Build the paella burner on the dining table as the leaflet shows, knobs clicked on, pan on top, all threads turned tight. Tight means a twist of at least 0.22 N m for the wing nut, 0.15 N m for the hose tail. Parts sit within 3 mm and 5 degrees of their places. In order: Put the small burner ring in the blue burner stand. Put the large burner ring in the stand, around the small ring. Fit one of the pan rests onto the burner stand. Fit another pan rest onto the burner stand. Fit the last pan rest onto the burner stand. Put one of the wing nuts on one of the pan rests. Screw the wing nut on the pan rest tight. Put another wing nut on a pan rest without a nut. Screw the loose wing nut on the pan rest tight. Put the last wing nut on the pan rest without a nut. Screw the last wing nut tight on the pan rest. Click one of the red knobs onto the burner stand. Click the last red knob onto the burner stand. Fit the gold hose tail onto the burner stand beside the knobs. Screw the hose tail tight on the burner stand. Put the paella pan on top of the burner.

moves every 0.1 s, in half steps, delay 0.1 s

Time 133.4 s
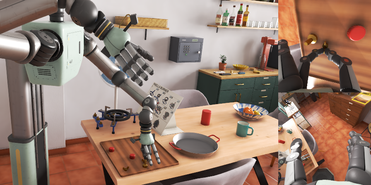C517 R511542437579561502488519403126t500425645i523574647m500574647r477574647e391523407 L522695560508598484457518588000t500507644i523403634m500493646r477403634e477602631

L498490501i500506504r500507505
L498462501497500497500i500506504
L498434505495496498500
L490418519496488501500i500504502r500504502e505478536
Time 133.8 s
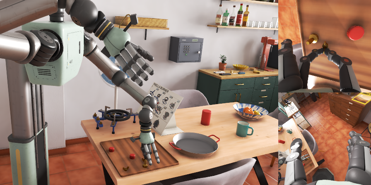C517 R511542437579561502488519403126t500425645i523574647m500574647r477574647e391523407 L522691560509598483457519588000t500507643i523411640m500493646r477410639e477601633

L481418533499478503500e507474540
L469434553502470506500i500503501m500548456r500504502e505464554
L458454570503466507500i500504502r500505503e504450567
L451468579503462507500i500505502r500505503e500440577
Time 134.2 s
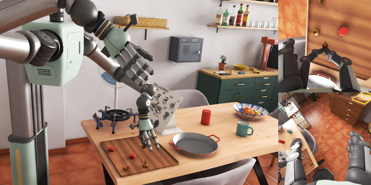C517 R511542437579561502488519403126t500425645i523574647m500574647r477574647e391523407 L519675567510598484444519581000t500507643i523416642m500493646r477414642e477595643

L449474584502462506500e492442574
L449478584502462506500i500504502e480452570
L450482581502462506500e474454566
L450486583502462506500e465460560
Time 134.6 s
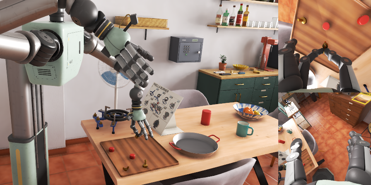C517 R511542437579561502488519403126t500425645i523574647m500574647r477574647e391523407 L508669584510599488423515562000t500507643i523421644m500493646r477419644e475583660

L450488583502462506500e454466560
L449490584502462506500
L449488584503462503500
L449492584503462503500
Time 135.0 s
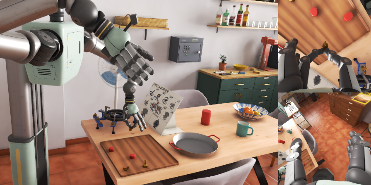C517 R511542437579561502488519403126t500425645i523574647m500574647r477574647e391523407 L496666605509599494406510533000t500507643i523422645m500493646r477419644e462573676

L449492584503462501500
L449494584503462501500
L449494584503464501500
L450496583503464501500
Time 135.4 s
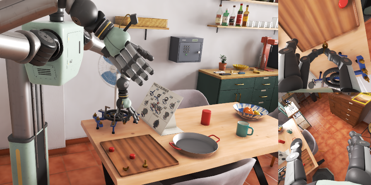C517 R511542438579561502488519403126t500425645i523574647m500574647r477574647e391523407 L486664621509600498401509509000t500507643i523422645m500493646r477419644e451566685

L449496584503462501500
L447496585503462501500
L449496584502462499500
L449498584504462499500
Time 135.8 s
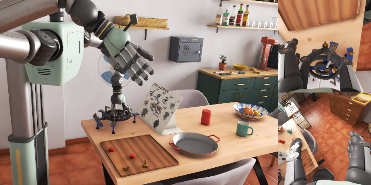C517 R511542438579561502488519403126t500425645i523574647m500574647r477574647e391523407 L476664639508600503402508481000t500507643i523422645m500493646r477419644e437552692

L448500582504464499500
L449500584503462497500
L448500582503462497500
L448502582503462497500e459452499
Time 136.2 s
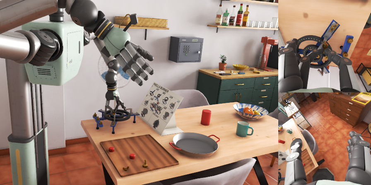C517 R511542438579561502488519403126t500425645i523574647m500574647r477574647e391523407 L465663658508599508412511454000t500507643i523422645m500493646r477419644e427537695

L448504582503462497500e463456497
L450504581502464495500e474458495
L449504584502464495500
L450506583502462495500
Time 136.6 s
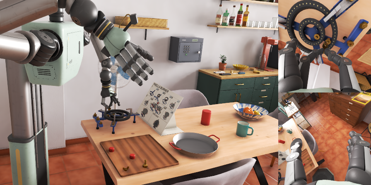C517 R511542438579561502488519403126t500425645i523574647m500574647r477574647e391524407 L452664678508599513431515429000t500507643i523422645m500493646r477419644e419525694

L450510581504462494500
L449512579504464494500
L453518574502466495500
L464530557502472495500
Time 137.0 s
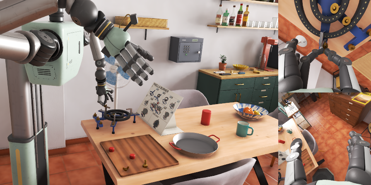C517 R511542438579561502488519403126t500425645i523574647m500574647r477574647e391524407 L443666694507598517452518414000t500507643i523422645m500493646r477419644e417522693

L477536535502482495500
L489522515501492497500
Lt500468478m500548455r500500499
L499498498
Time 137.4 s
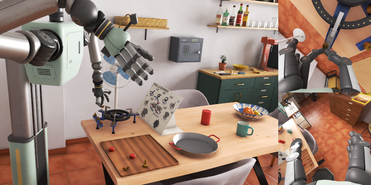C517 R511542438579561502488519403126t500425645i523574647m500574647r477574647e391524407 L438672703508598519465521408000t500507643i523422645m500493646r477419644e418526694

Lr500501500
Lr500502501
hold
hold
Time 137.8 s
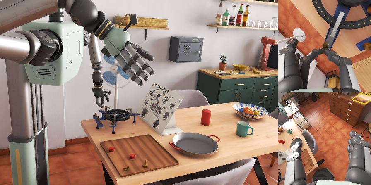C517 R511542438579561502488519403126t500425645i523574647m500574647r477574647e391524407 L438672703508598519465521409000t500507643i523422645m500493646r477422645e418527694

hold
L499500498
L495500498498498501500
L490502497
L490502495498500501500
L490502495496500501500
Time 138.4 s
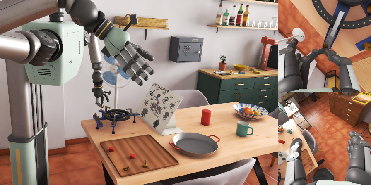C517 R511542438579561502488519403126t500425645i523574647m500574647r477574647e391524407 L437673702507598519466520408000t500507643i523422645m500493646r477422645e418527694

L493502498
L496504500
L497504499
L497504499
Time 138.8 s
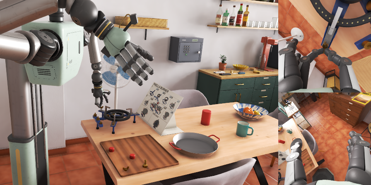C517 R511542438579561502488519403126t500425645i523574647m500574647r477574647e391524407 L436674702506598517466518408000t500507643i523422645m500493646r477422645e419527694

L497504499
L499504498
L500504500
L498504501
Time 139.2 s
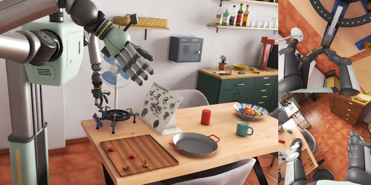C517 R511542438579561502488519403126t500425645i523574647m500574647r477574647e391524407 L436675702506598517466518408000t500507643i523422645m500493646r477422645e419529694

L497504499
L497504499
hold
hold
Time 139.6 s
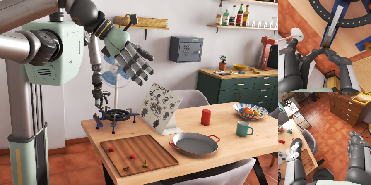C517 R511542438579561502488519403126t500425645i523574647m500574647r477574647e391524407 L436676702506598517466518408000t500507643i523422645m500493646r477422645e420529694

L497498499
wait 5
Lt500475485m500541468
L496496500t500491496m500516492
Lt500501500m500501500
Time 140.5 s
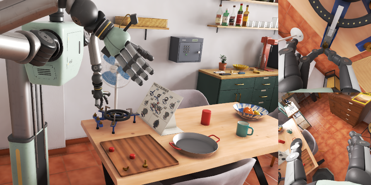C517 R511542438579561502488519403126t500425645i523574647m500574647r477574647e391524407 L436676702506598517466518408000t500507644i523422645m500493646r477422645e420530694

Lm500499500
Lt500500499
L498494501t500500499
L498476501t500502499m500499499
L500462500497502499500t500507500i500492496m500494499r500492496
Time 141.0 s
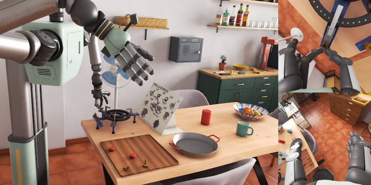C517 R511542438579561502488519403126t500425645i523574647m500574647r477574647e391524407 L436675702506598517466518408001t500509644i523422645m500490647r477422645e420529694

L502468499490502495500t500509501i500486492m500493500r500486492
L504484500479502491500t500506501i500483489r500486492
L507494502474502488500t500503501i500487491m500498501r500487491
L507500502472502487500i500489492r500489492
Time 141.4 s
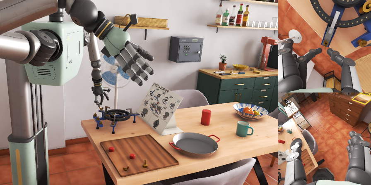C517 R511542438579561502488519403126t500425645i523574647m500574647r477574647e391524407 L437669702511599506465510407014t500517644i523408637m500484646r477409638e417523693

L507502502473502487500r500491493
L505504502474502488500i500495496r500494495
L503502501484500491500
Li500498498
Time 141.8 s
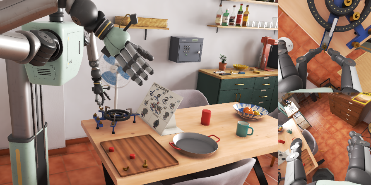C517 R511542438579561502488519403126t500425645i523574647m500574647r477574647e391524407 L438670702518598489464496407015t500517645i523400631m500484647r477399631e417525694

hold
hold
hold
L499508498
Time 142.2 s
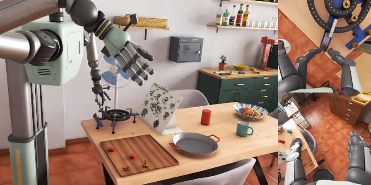C517 R511542438579561502488519403126t500425645i523574647m500574647r477574647e391524407 L439670702520597487465494407015t500517645i523398629m500484647r477398629e417526694

L499518498
L497522499
L498520501500508500500
L497512499509542495500
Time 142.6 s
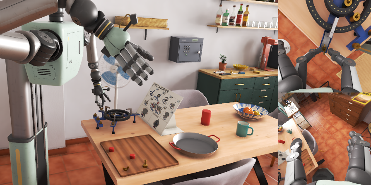C517 R511542438579561502488519403126t500425645i523574647m500574647r477574647e391524407 L439673702520597487465494407015t500517645i523398629m500484647r477398629e418529694

L497504499517576489500
L497500499521592488500
L499498498520596486500
L499498498520596486500
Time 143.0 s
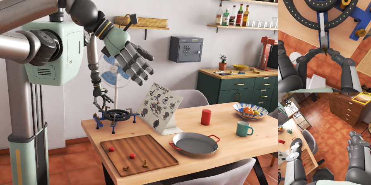C517 R511542438579561502488519403126t500425645i523574647m500574647r477574647e391524407 L438675702520597487425506434015t500517645i523398629m500484647r477398629e420530694

L498498501521594488500
L500498500520596486500
L498498501520596486500
L497500499520598486500
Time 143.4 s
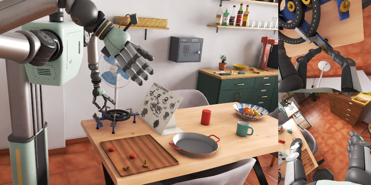C517 R511542438579561502488519403126t500425645i523574647m500574647r477574647e391524407 L439675702520597486402520501016t500518645i523398629m500484647r477398629e422530694

L499500498521598488500m500500499
L499498498521594488500
L497498499520596486500
L497498499520598486500
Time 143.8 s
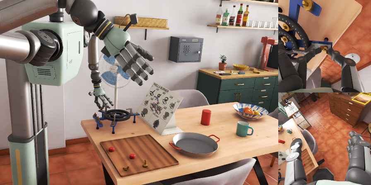C517 R511542438579561502488519403126t500425645i523574647m500574647r477574647e391524407 L439675702519597487431523569016t500518645i523398629m500484646r477398629e424530694

L497498499520598486500
L497498499520596486500m500501500
L497500499520596486500
L498500501520596486500
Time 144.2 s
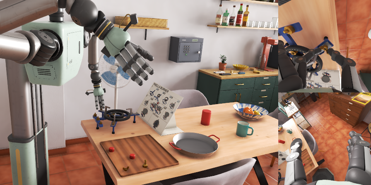C517 R511542438579561502488519403126t500425645i523574647m500574647r477574647e391524407 L439675701520597486507513599016t500518645i523398629m500484646r477398629e426530694

L498496501519586488500t500502500m500499500
L497480499509540495500m500498500
L497466499496486501500t500503500e488468496
L497474499488438509500
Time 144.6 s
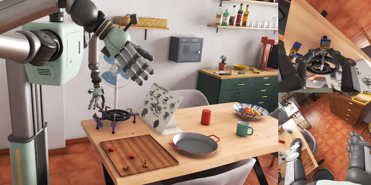C517 R511542438579561502488519403126t500425645i523574647m500574647r477574647e391524407 L439674702519597486551502586019t500519645i523398629m500482647r477398629e426529694

L499490498482406513500t500501500
L497498499478394515500
L498500501478392515500t500499500
L500500500478394515500
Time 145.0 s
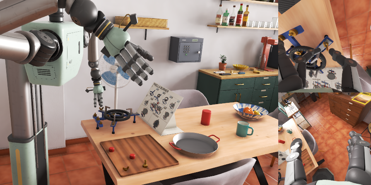C517 R511542438579561502488519403126t500425645i523574647m500574647r477574647e391524407 L438670701519597487482517597021t500521645i523398629m500482646r477398629e423526694

L500498500477394513500
L498498501477392513500
L497498499476392516500
L497498499476396516500
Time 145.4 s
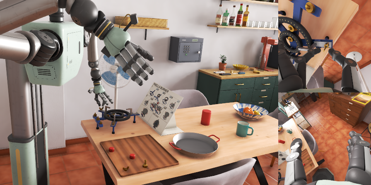C517 R511542438579561502488519403126t500425645i523574647m500574647r477574647e391524407 L439671702520597487422524558021t500520645i523398629m500482646r477398629e421526694

L498498501478394515500t500498500m500501500
L498500501478394515500t500497499m500504499
L499500498478392515500t500490496i500503503m500515494r500504503
L497498499478392515500t500499500i500499500m500501500r500499500
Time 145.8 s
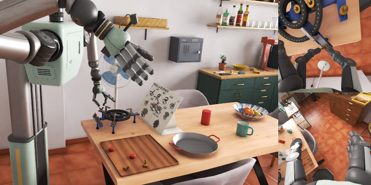C517 R511542438579561502488519403126t500425645i523574647m500574647r477574647e391524407 L439671702520597486403517480018t500519645i523398629m500483646r477398629e419526694

L499498498478392515500t500494498i500502502m500507498r500501501
L499498498478394515500t500503502i500499499m500494503r500498499
L497502499480402514500
L498518501490454506500i500497497r500499499
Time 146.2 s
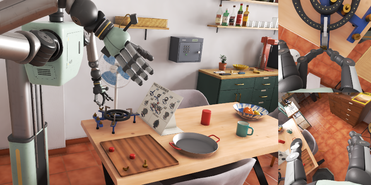C517 R511542438579561502488519403126t500425645i523574647m500574647r477574647e391524407 L439671701520597486448499415007t500514643i523400631m500489644r477398630e416526694

L498532501501512497500
L499522498514562491500i500497497
L499506498521592488500t500501500
L498500501522606485500
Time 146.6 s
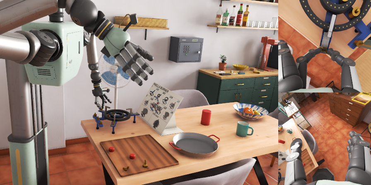C517 R511542438579561502488519403126t500425645i523574647m500574647r477574647e391524407 L439675701520597486448498414015t500518645i523400631m500484646r477398629e418530694

L498500501522606485500
L498500501524608484500
L498500501524608484500
L497500499522608485500e500500500
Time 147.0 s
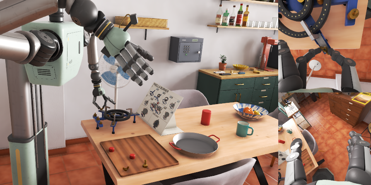C517 R511542438579561502488519403126t500425645i523574647m500574647r477574647e391524407 L439675702519597486404516478016t500518645i523400631m500484647r477397629e421530694

L499498498522606485500
L499498498521608483500
L497498499522606485500
L497498499522608485500t500499499
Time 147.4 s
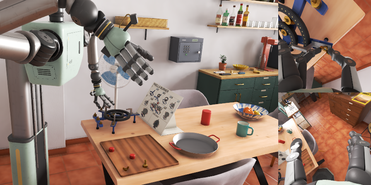C517 R511542438579561502488519403126t500425645i523574647m500574647r477574647e391524407 L439675702520597486429524566017t500518645i523400631m500483647r477397629e422530694

L497498499522606485500m500501500
L497500499524608484500t500498499
L497500499524608484500
L497498499522608485500
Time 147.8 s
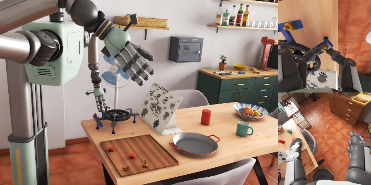C517 R511542438579561502488519403126t500425645i523574647m500574647r477574647e391524407 L439675702520597486490516598017t500518645i523400631m500483647r477397629e423530694

L498496501520596486500t500501500m500499500
L498480501510546492500m500499499
L499468498500494500500t500502500m500498499
L499474498497484503500
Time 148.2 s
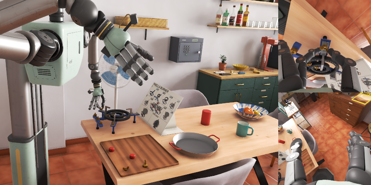C517 R511542438579561502488519403126t500425645i523574647m500574647r477574647e391524407 L438674702520597486551502586018t500519645i523400631m500482647r477397629e425529694

L497490499498492501500m500499500
L497498499
hold
L500500500498494501500
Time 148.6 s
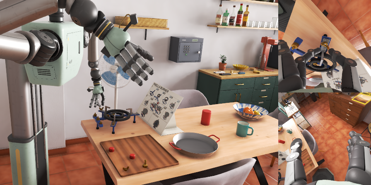C517 R511542438579561502488519403126t500425645i523574647m500574647r477574647e391524407 L438671701520597486544504590020t500520645i523400631m500482646r477397629e424526694

L498498501490456506500
L497498499482414513500
L499498498478396515500
L497498499478394515500
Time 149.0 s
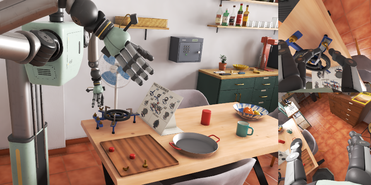C517 R511542438579561502488519403126t500425645i523574647m500574647r477574647e391524407 L439671702519597486512512599021t500520645i523400631m500481646r477397629e423526694

L498498501478392515500e481500501
L498500501478394515500
L500500500478394515500
L497498499478392515500
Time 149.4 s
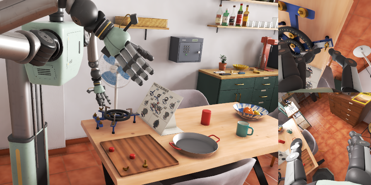C517 R511542438579561502488519403126t500425645i523574647m500574647r477574647e391523407 L439671702520597486437523574021t500520645i523400631m500481646r477397629e420526694

L499498498478394515500
L497498499476394516500t500499500i500498498m500501500
L498498501476392516500t500498499m500503499
L498498501478392515500t500488496i500500499m500518493r500504503
